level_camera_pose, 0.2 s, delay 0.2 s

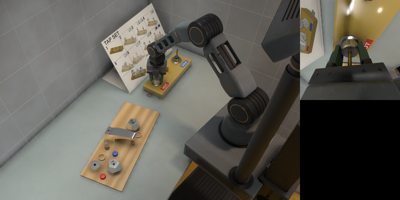R 31 1025 1035, 0 100 0, 99 0 -12, 43. Base. Camera 1938, 0 76 65, 100 0 0
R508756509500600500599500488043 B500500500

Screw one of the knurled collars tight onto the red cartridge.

R508756509500600500547500412033
